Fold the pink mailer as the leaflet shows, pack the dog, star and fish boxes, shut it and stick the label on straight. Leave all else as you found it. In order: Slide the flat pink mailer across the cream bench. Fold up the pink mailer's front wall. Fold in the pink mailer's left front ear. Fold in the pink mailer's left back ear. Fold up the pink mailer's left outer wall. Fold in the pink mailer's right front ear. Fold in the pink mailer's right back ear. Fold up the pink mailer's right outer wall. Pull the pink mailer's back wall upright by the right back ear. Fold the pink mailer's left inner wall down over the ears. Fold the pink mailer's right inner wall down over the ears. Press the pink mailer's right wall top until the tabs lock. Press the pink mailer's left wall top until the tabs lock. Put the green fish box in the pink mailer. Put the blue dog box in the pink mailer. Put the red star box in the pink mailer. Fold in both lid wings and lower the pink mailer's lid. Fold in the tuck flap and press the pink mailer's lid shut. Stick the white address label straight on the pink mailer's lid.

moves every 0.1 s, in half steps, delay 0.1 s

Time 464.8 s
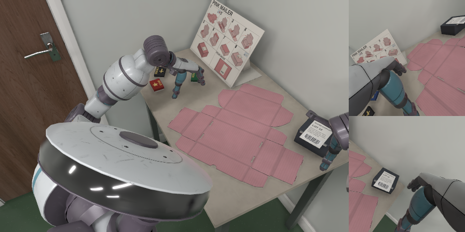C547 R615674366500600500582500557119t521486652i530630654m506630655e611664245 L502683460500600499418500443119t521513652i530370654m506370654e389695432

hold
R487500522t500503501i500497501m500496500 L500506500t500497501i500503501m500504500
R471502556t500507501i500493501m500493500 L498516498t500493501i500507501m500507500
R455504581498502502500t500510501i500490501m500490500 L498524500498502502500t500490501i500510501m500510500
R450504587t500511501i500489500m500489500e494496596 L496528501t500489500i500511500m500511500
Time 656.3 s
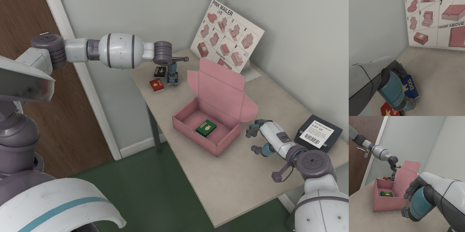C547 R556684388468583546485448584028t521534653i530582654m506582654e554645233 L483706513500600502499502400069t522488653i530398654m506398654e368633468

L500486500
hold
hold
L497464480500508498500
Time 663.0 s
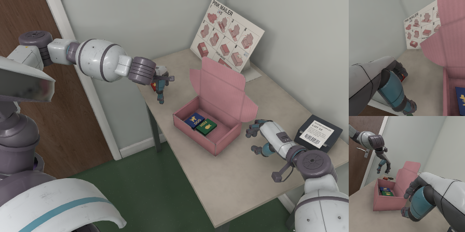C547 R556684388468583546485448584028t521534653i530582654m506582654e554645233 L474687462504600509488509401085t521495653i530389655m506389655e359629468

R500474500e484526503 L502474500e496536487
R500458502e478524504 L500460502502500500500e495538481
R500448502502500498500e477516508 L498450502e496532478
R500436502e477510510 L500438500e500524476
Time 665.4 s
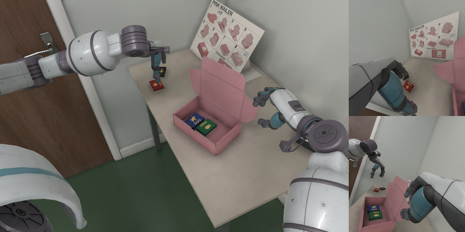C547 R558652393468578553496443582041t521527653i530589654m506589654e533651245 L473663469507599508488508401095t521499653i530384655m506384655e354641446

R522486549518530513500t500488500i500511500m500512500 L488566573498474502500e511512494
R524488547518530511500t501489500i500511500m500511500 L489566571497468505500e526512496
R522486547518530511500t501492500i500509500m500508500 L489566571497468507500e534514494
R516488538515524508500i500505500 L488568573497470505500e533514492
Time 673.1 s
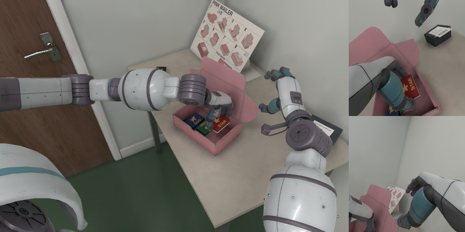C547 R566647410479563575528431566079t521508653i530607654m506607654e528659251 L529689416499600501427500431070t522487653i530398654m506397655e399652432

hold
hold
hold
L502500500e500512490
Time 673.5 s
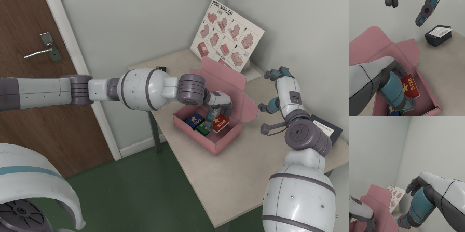C547 R565647410479563575528431567079t521508653i530607654m506607654e528659251 L529689417500600500427500431070t522487653i530398654m506397655e399653432

Le499534472
Le500552453
Le501558445
Le503554443
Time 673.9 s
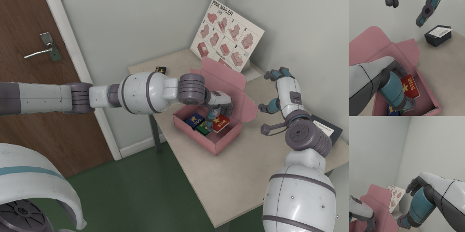C547 R565647410479563575528431567079t521508653i530607654m506607654e528659251 L529689417500600500427500431070t522487653i530398654m506397655e399659427

L500502500e504552440
Le508550438
L500502498e507542444
Le505522467
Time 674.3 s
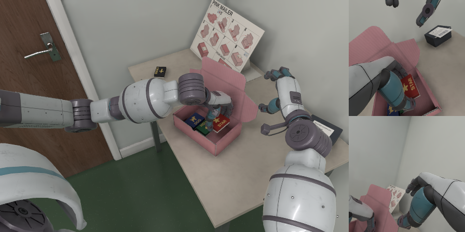C547 R565647410479563575528431567079t521508653i530607654m506607654e528659251 L529689417500600499427500431070t522487653i530398654m506397655e400669414

hold
hold
hold
hold
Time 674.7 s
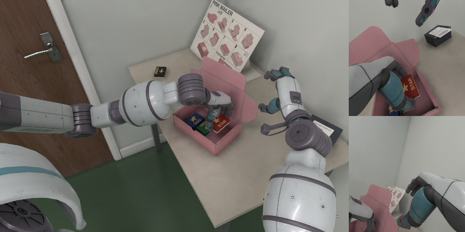C547 R565647410479563575528431567079t521508653i530607654m506607654e528659251 L529689417500600500428500431070t522487653i530398654m506397655e400672410

R485508517t500502500i500499500 L498530498502500500500
R469516534t500501500m500499500 L498562498504498497500
R459524545t500501500 L496588499
R463518545502500500500 L498584500
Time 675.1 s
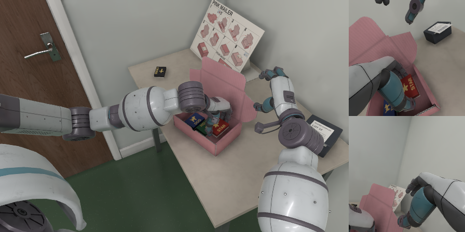C547 R561650414479563575528431567077t522509653i530607654m506607654e527660253 L529697416501600501428502431070t522487653i530398654m506397655e398674408

R461520545 L500568500
R462520543 L500544498t501489500i499507500m500504500e489508496
R466516538 L500518500t500496500i500502500m500501500
R469516532500498498500 L500510500t500501500i500499500m500499500
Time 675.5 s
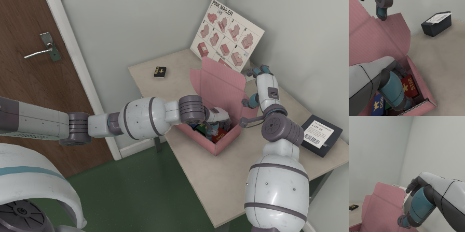C547 R553653423479563575528430566077t522509653i530607654m506607654e525664260 L529709416501600502428502430070t522487653i530397654m506397655e395678405

R476514526 L500512500
R483510519 L500520498t500501500i500499500m500499500
R491506510 L498520498t500501500i500499500m500499500
Lt500503500i500497500m500496500
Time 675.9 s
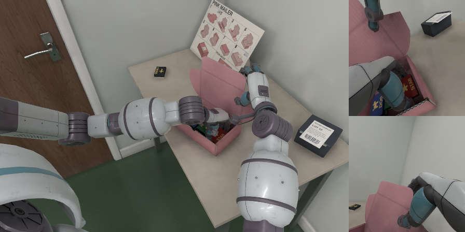C547 R549656428478563575526430566077t522509653i530607654m506607654e524665264 L529710416502600501428502430073t521488653i530396654m506395655e395678405

L498520500t501507500i500494500m500494500
Lt501508500i500494500m500493499
Lt501509500i500497500
Lt501510500m500494499
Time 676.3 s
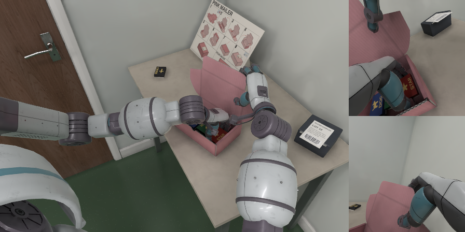C547 R548656428478563575527430566077t522509653i530607654m506607654e523666264 L529710416501600500428501430077t521488653i530390654m506392654e395678405

R505500503 Lt501511500i500501500m500494500
Lt501513500
Lt501514500
Lt501514500m500494500
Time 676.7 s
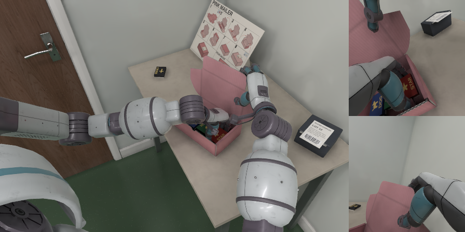C547 R549656428478563575527430566077t522509653i530607654m506607654e524666265 L529710416501600500428501430080t521491653i530390654m506391654e395677405

hold
hold
Lt500502500i500501500m500499500
R502500502 Lt500494500i500505500m500502500
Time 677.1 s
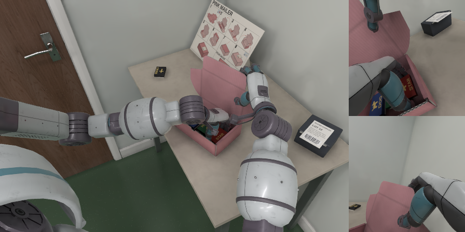C547 R549656428478563575527430566077t522509653i530607654m506607654e524666265 L529710416501600500428501430087t522498654i530390654m506390654e395678405

R502500502504498497500t500501500i500499500 Lt500484500i500510500m500505500
R505502503507496493500t500508500i500495500m500498500e499502504 Lt501473499i500516500m500509499
R507504507511494490500t500502500i500498500m500499500 Lt501471498m500509499
R511504506512492488500t500504500i500496500m500495500e485516517 Lt501478499i500510500m500507500
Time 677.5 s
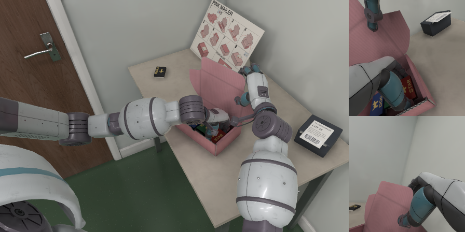C547 R549656429479561576523427565072t522513653i530604654m506606654e523666265 L529710416501600500428500430073t521491654i530400655m506396654e395678405

R507506505514490488500t500503500i500496500m500495500 Lt501487499i500507499
R506504501516488487500m500495500 Lt501496500i500502500m500502501
R500506498520486487500t500507500i500495500m500498500 Lt501500500i500498500m500499500
R497504492526486484500t500516498i500490499m500495499 Lt500499500m500499500
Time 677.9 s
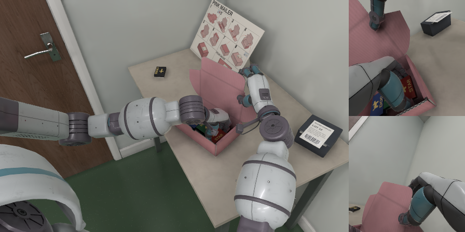C547 R550656429478554581511419557064t522516653i530600654m506601655e517672270 L529710416501600500428501430071t521490653i530400655m506398654e395678405

R492506489529484481500
R492506487529482479500t500511499i500493500
R494506489527480479500t498505500i500497500m500499500
R494508491525476480500t497499500i500500501m500501500
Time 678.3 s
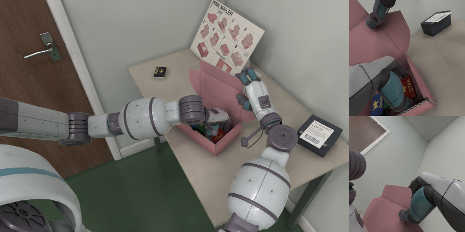C547 R547656426475541588493409541050t525525652i529595654m506597654e506680278 L529710416501600500428501430073t521491653i530398655m506397654e395678405

R495510493525474480500t496494501i500502501m500502501e503492544
R495510493523474480500t496492501i501503501e511484543
R495512493521474478500t494493501i501501500m500500501e519480541
R495512493518472475500t493493500
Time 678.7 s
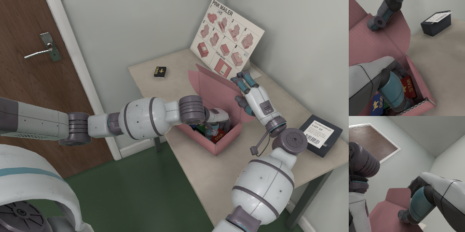C547 R545656424464531588475406523056t527522653i529599655m506598655e505679286 L529710416501600500428501430073t521491653i530398655m506397654e395678405

R495516495516472475500t491496500i501496499m500498500
R495514495512472474500t491495500m500498500
R495516497508474474500t494500500i501500500m500496500
R497514496506476473500t496506499i501495499m500497499
